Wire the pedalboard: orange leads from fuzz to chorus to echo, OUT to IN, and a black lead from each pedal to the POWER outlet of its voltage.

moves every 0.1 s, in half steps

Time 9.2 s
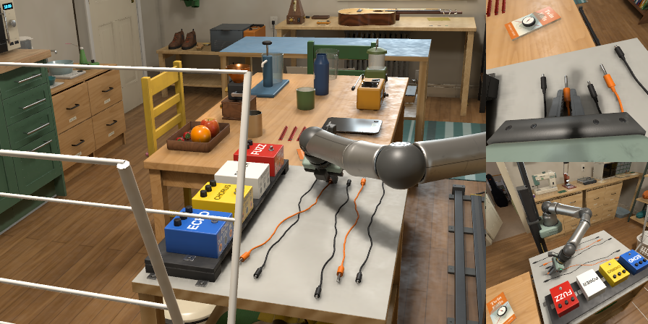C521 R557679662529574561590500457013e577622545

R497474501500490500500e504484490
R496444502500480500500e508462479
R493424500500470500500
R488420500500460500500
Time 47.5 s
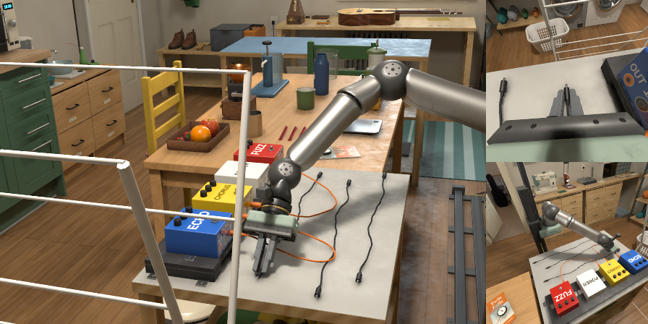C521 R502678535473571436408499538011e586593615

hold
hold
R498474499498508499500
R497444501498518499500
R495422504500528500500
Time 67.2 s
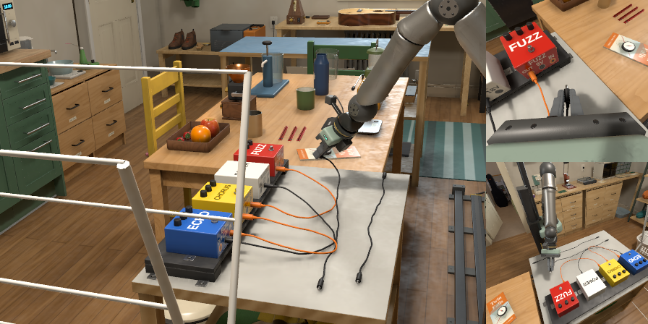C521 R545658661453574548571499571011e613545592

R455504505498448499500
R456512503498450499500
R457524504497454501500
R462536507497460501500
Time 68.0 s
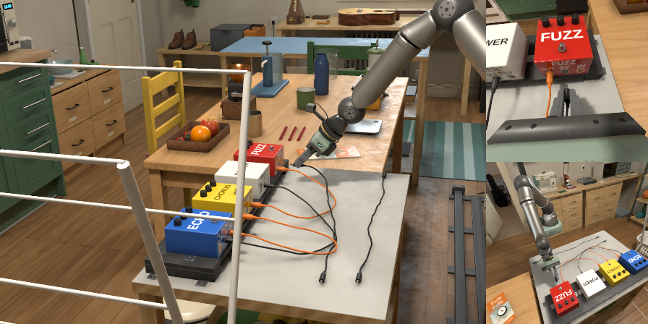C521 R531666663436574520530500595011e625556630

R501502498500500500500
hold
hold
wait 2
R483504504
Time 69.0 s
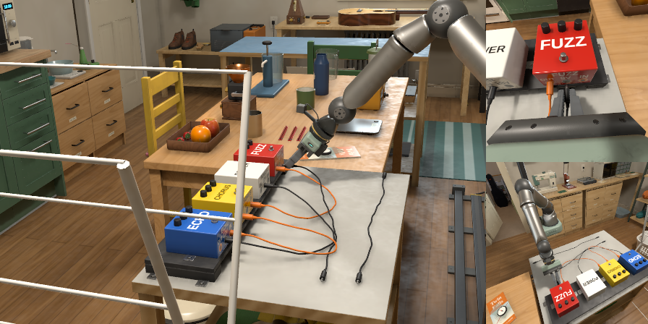C521 R525667665436575519529501596011e622560632

R479500508
R480498506
R474498507
R474500507
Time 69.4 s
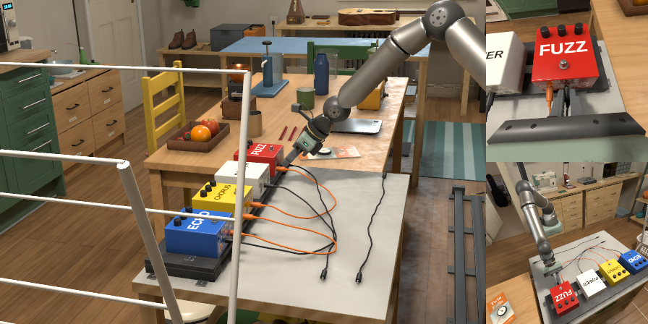C521 R521667666437576519529501596011e620561632

hold
hold
R494500501
R500500500
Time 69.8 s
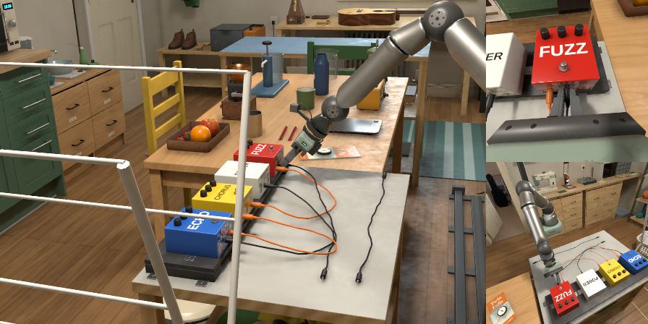C521 R521667666437576519529501596011e620561632

R501500498
R501500498500500500513
hold
hold
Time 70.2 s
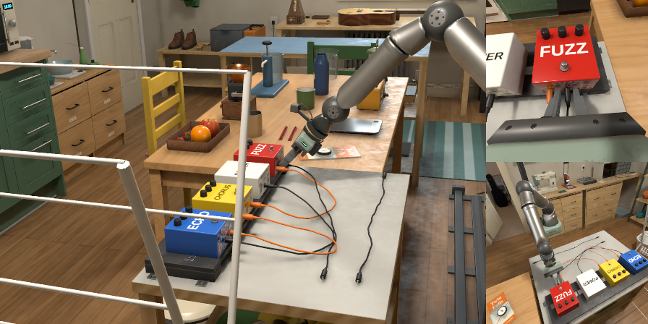C521 R521667666437575519529500596024e620561632

hold
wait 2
R513476494500494500500
R521456489500490500500
R516464493
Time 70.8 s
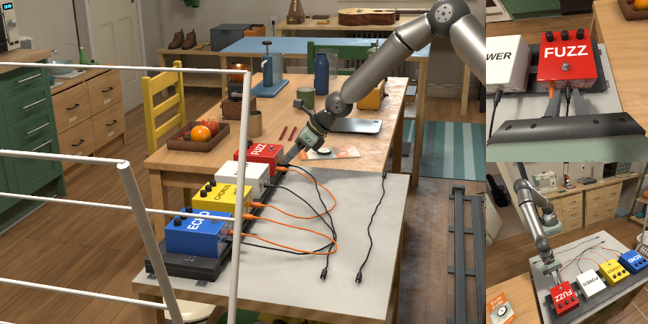C521 R523662665436575517526500597024e626559633

R503490495500498500500
hold
Re496498495
R499500502
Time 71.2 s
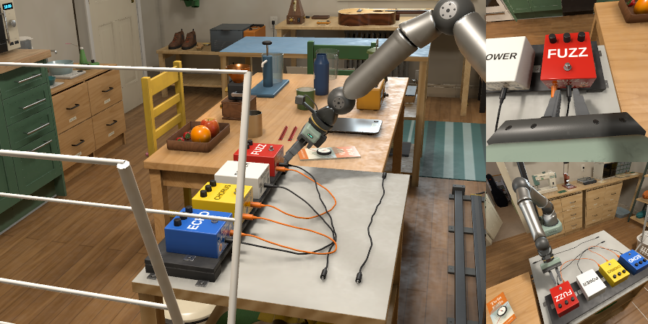C521 R524661664436575516525500597024e626557633

Re494498494
hold
Re495498492
hold
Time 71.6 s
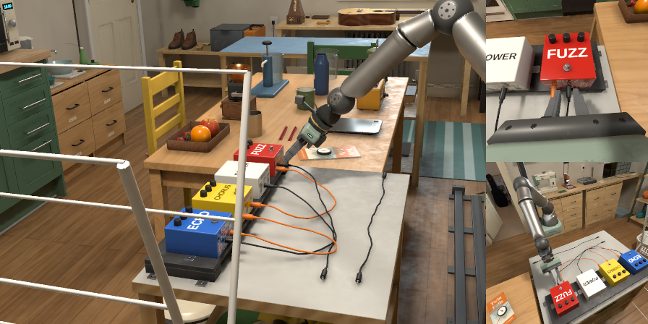C521 R524661665436575516525500597024e626557632

Re495496492
hold
Re495496492
hold
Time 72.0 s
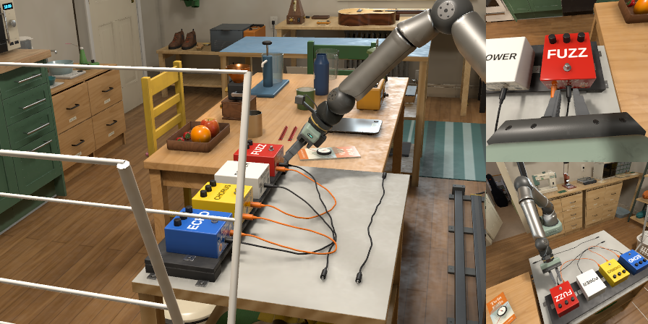C521 R524660665436575516525500597024e625557630

R504494479500492500500e504490493
R512484435500478500500e525480494
R513480395500468500500
R512490375500464500500
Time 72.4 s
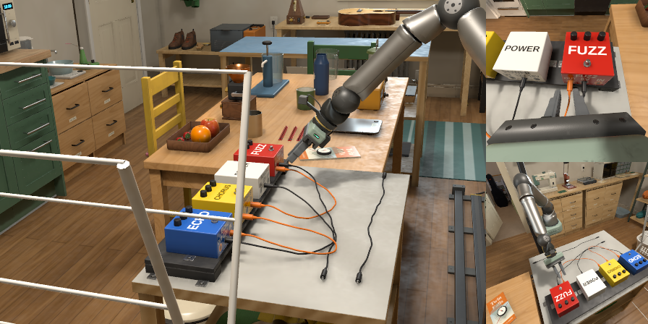C521 R526658652434575507511500599024e629553629

R510498367499462502500
R510500367499462502500
R510500367500462500500
R509500364500460500500
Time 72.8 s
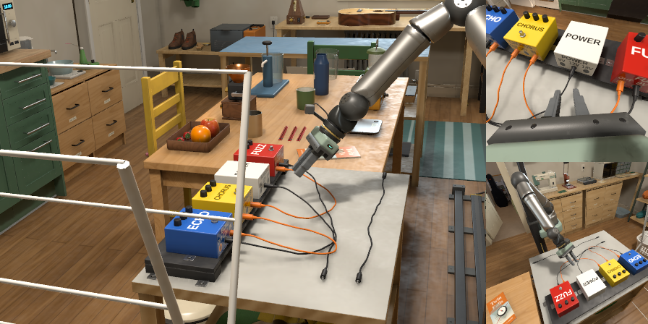C521 R528657622435575488482500598024e632552630

R511500365499462502500
R510502367499462502500
R510500367500462500500
R513500366498462499500
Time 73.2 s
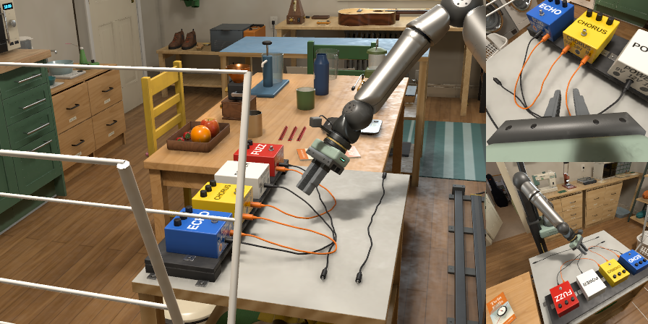C521 R530658592440574470454500589024e629552628

R513500366497462501500
R511500368499462502500
R514500367500462500500e455500458
R514500367500462500500e452500452
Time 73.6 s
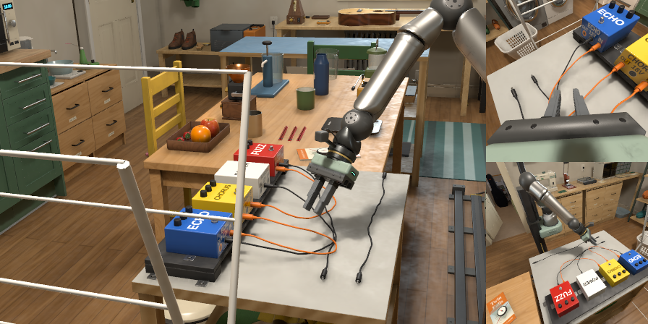C521 R533658567450574455433500575024e620553621

R514502372498460499500e450508455
R513506381498458499500e449516457
R512512406499458502500e452522468
R511520445499460502500
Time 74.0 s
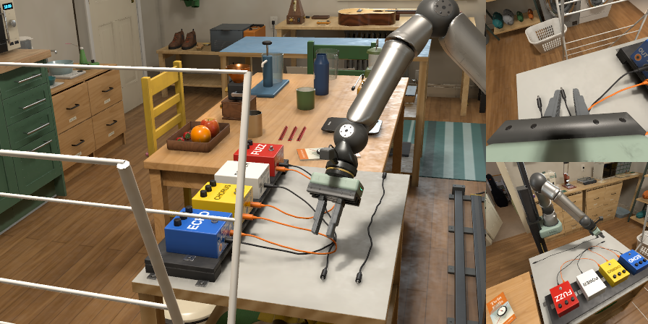C521 R536659537468574440412500547024e609556612

R507524478498466499500
R504522493500474500500
R503514499500484500500
hold
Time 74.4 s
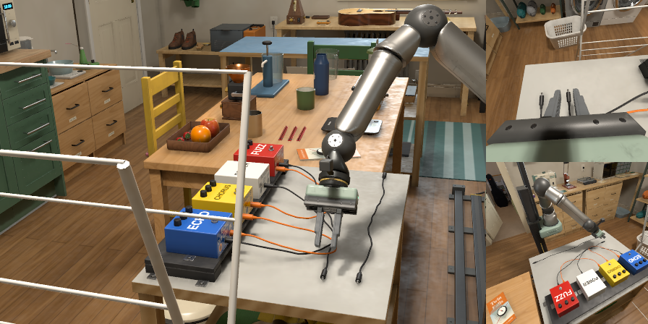C521 R537663534480573435404500529024e604561612

hold
hold
R500500500
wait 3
R499520494
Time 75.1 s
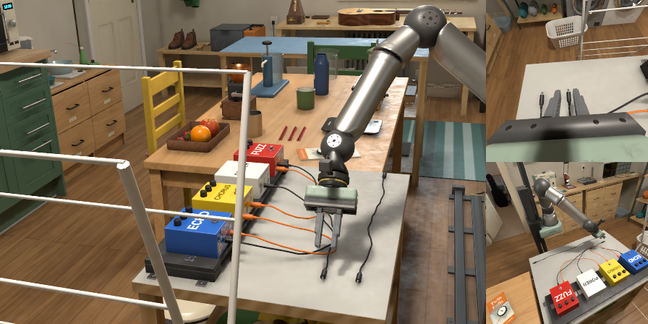C521 R537664534481573435404500528024e604561612

R495540490
R495550490499500502500
R495550492
R498544496
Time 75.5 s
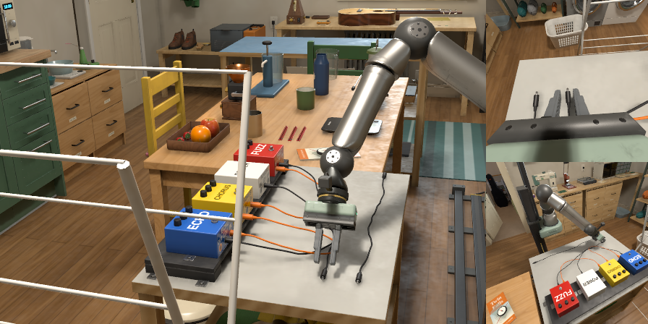C521 R536674532481573434404500528024e598569614

R498532499
R502518501
R500510500
hold
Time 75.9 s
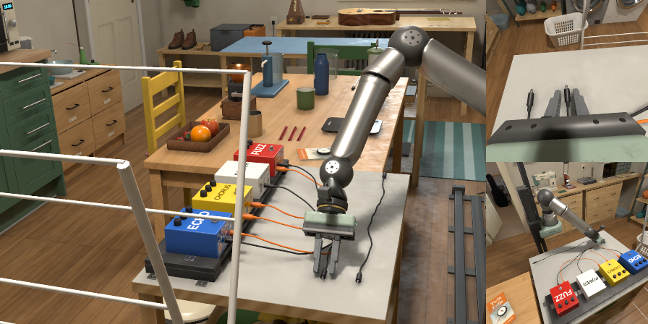C521 R536678532481573434404500528024e596573615

hold
R500500500502500501477
hold
hold
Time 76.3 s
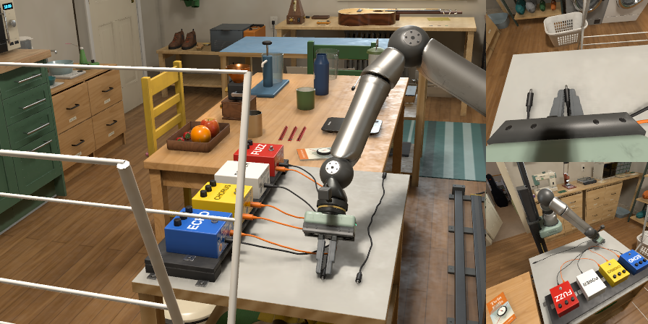C521 R536679532481573435404499528010e596573614

hold
hold
hold
R499474502498508499500
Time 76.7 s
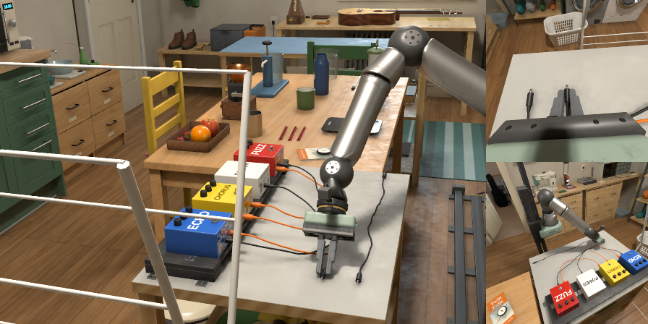C521 R536678532480573435404500529011e596573614

R498448503498518499500
R495428511500526500500
R490420524500534500500
R486438557500544500500
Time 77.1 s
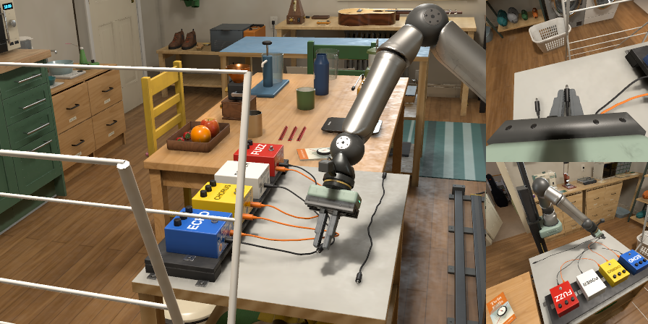C521 R534662536466573441413500550011e605560613

R483464588500550500500
R477484608500552500500
R476494617500552500500
R477498620500552500500
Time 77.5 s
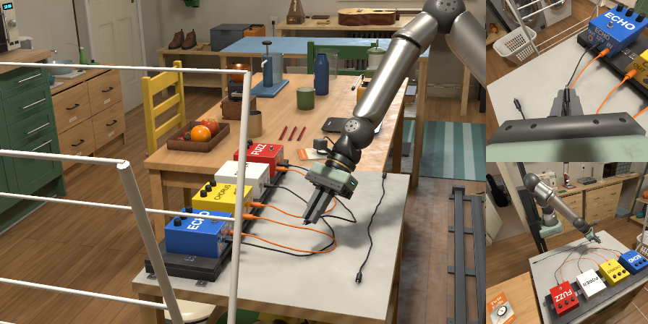C521 R530659561446573459440500580010e616554620

R479498621500552500500
R479498621500552500500e528496522
R479500621500552500500e523498519
R480500622500552500500e517496511
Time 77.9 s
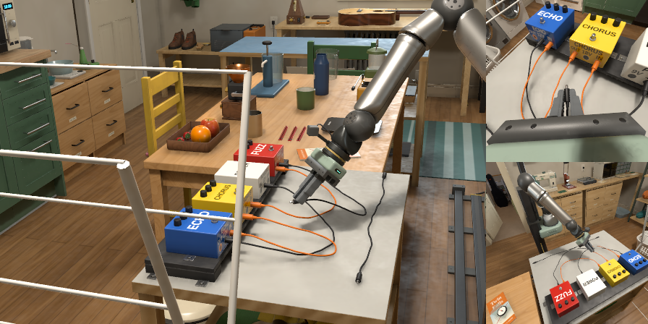C521 R525659588434573483475501597010e623554625

R482498620500552500500e512494503
R483502614500550500500e503498499
R482510602501548498500e489506498
R477522575503542499500e473520502
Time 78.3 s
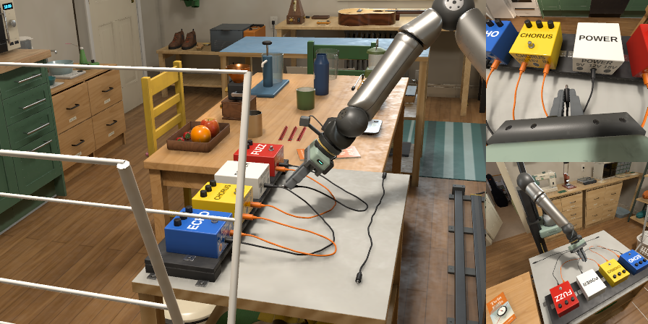C521 R522659609432573505509501600010e624553626

R474532545502534501500
R478532524500526500500
R484526511500518500500
R491516504
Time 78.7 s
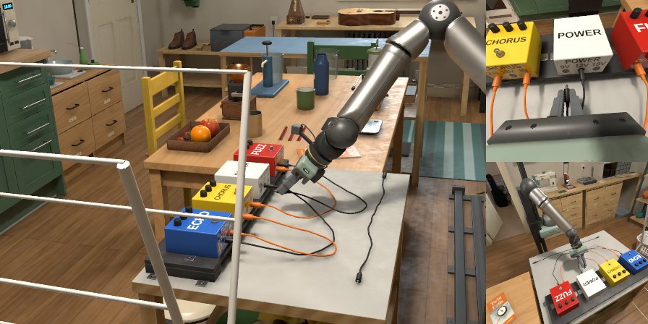C521 R517666616435573520530500596010e616559626

hold
hold
hold
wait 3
R481498504
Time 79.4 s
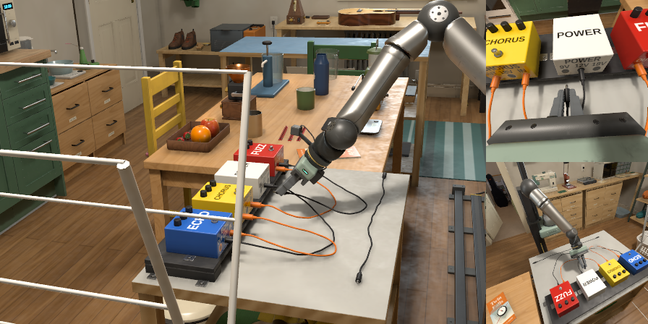C521 R516667617435573520529500596010e616560627

R464498508499500497500
R464500508e480508487
R471498508e486510496
R478498510
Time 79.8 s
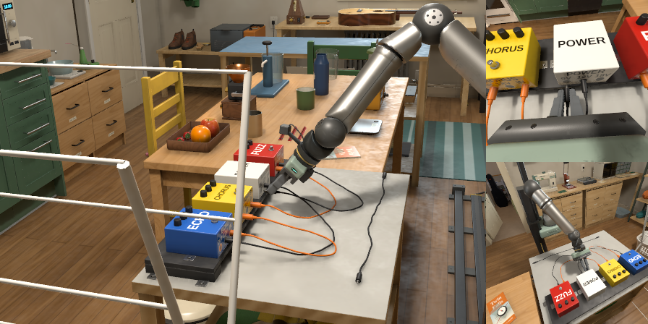C521 R510667618436574520529500596010e612562624

R480500506
R480500506
R477498507
hold
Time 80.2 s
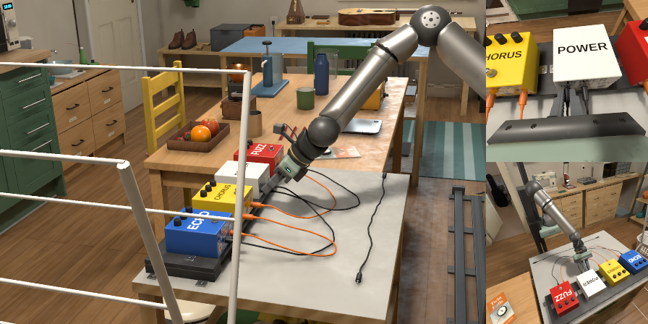C521 R506667620436575519530500596011e609562622

R486498503
hold
hold
R492498502
R498498499
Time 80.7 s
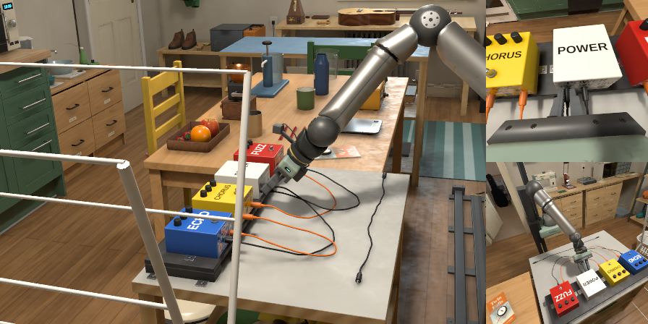C521 R506667620436575519529500596010e609562622

R500498500
R500498500500500500513
R500498500500500500500
hold
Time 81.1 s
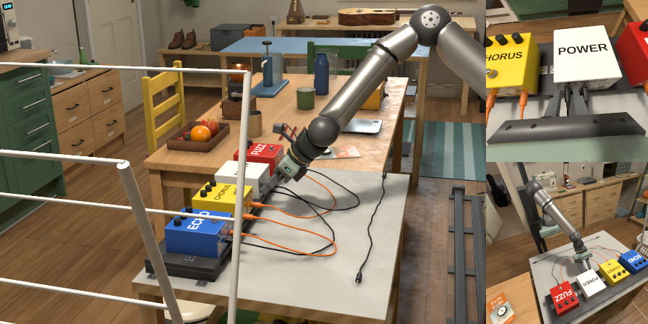C521 R506666619436574520529500596023e610562622

hold
hold
hold
R513476494500494500500e520480498
R525454483500486500500e537460490
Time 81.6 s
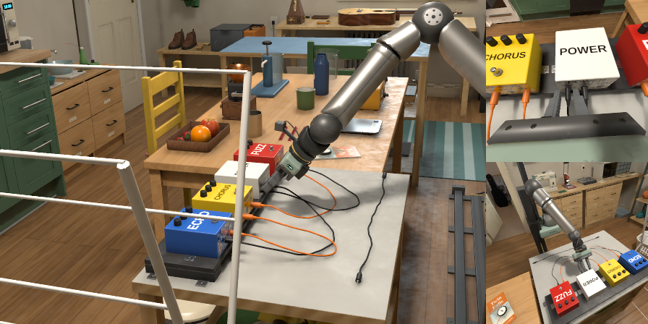C521 R508663619435574518526500596023e611561622

R540454452500474500500e543454487
R546470418500464500500e542462493
R553484396500456500500e536476503
R556496384500452500500
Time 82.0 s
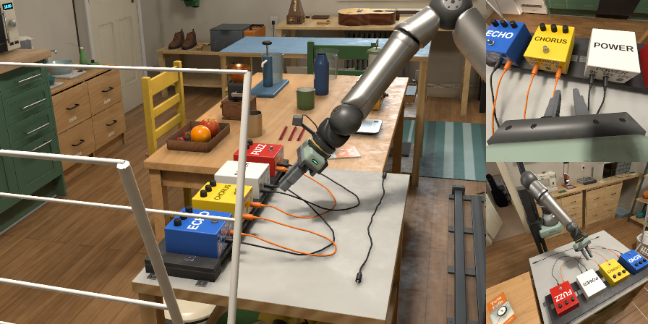C521 R519657600433574499498500600023e620552621

R556502379500450500500
R557502378498448499500
R556502379498450499500
R557502378500450500500
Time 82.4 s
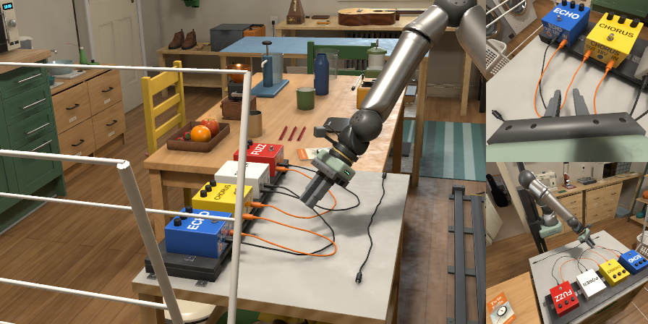C521 R531657573438574474461500592023e624551622

R559500379500450500500
R561500380498450499500
R560500382498450499500
R559502383500450500500
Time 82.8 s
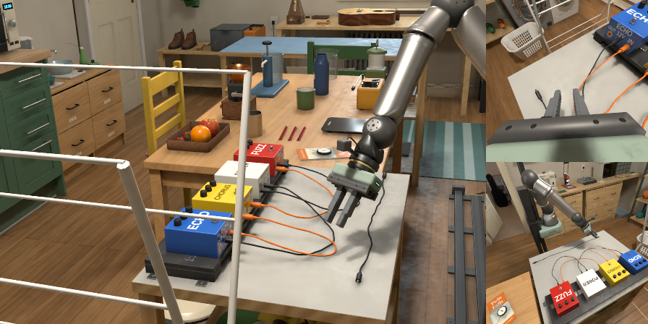C521 R545657546453574452429500570023e621551619

R556506396500450500500
R548510412500450500500
R532518445498456499500e467516482
R519526474498462499500e469520493
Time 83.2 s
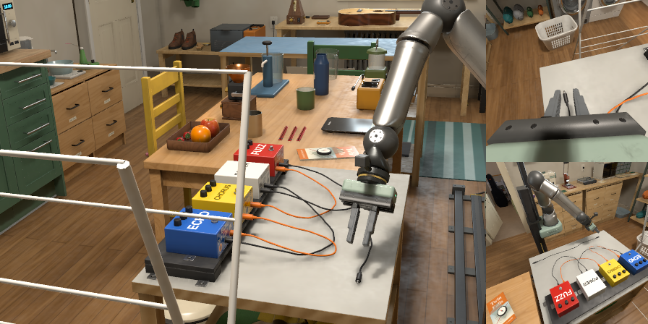C521 R554661530472574439409500541023e614553614

R507522493500472500500e475520499
R501516498500482500500e484514499
R503508499500490500500e491506499
R500502500
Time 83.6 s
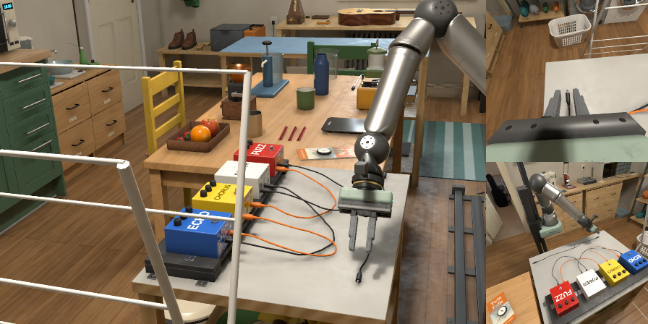C521 R555663529480574436404500529023e610556613

hold
hold
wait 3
R499520497
R500540493
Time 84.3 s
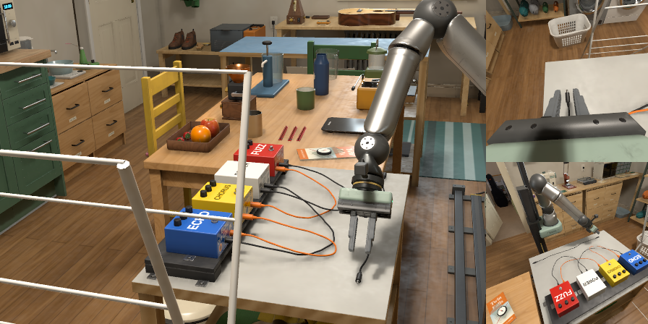C521 R554665529480574436405500530023e609557614

R498552492
R500550493
R499544497
R500534500
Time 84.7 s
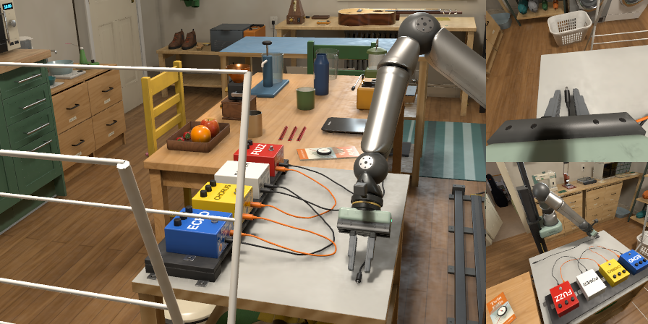C521 R554676528480574436404500530023e601567617

R500520500
hold
R501502498
R501500498500500500477
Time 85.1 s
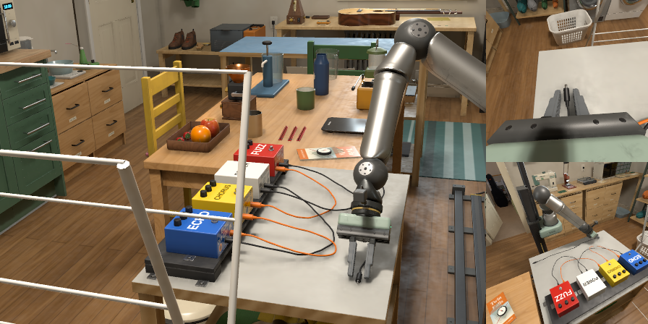C521 R554679528480574436405500530023e600569617

R500500500
hold
hold
hold
hold
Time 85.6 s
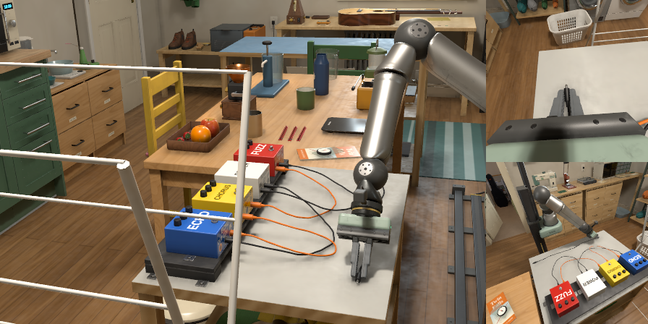C521 R554679528480574436405500530011e600569617

R500476500500508500500
R496448502500516500500
R492428509500526500500
R482422517500536500500
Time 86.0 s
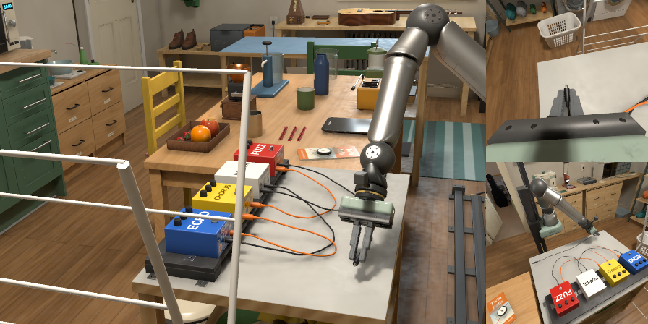C521 R553666529470574440410500544011e606561616

R467438538500542500500
R451462559498548499500
R441484576498552499500
R438494581500552500500
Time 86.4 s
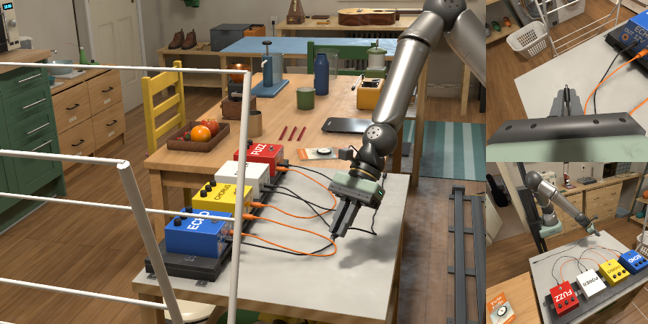C521 R542659543451574454433501574011e616553616

R438498581502552501500e504504512
R438498584502552501500
R440498585500552500500
R439498582500552500500
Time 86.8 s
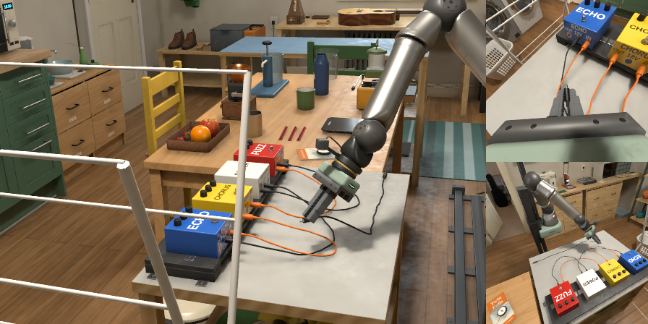C521 R528659562437574477467501594011e616553617

R441498583502552501500e487504487
R443500584502552501500e483508489
R445504581500550500500e477512488
R448508569500546500500e470518488
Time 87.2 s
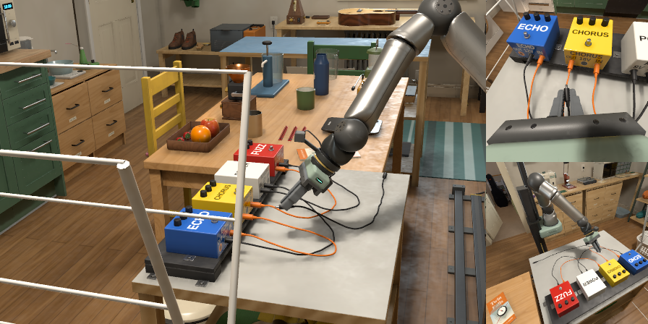C521 R515659580433574503505501600011e612555615

R456520552500542500500e462530493
R463532536501534498500e457538494
R473534521503524499500
R483528508502516501500
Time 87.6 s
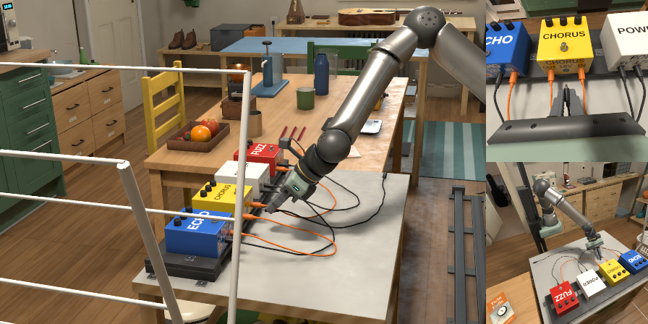C521 R508666587436574519528500596011e604562613

R491514504
R497504501500502500500
hold
hold
hold
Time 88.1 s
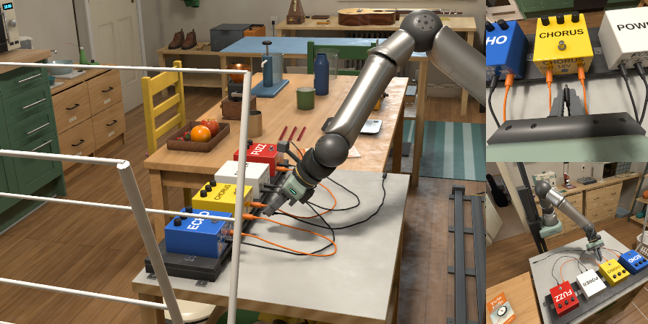C521 R508667587436574520530500595011e602563612

hold
hold
R481498504
R464496508498500499500
R464500508
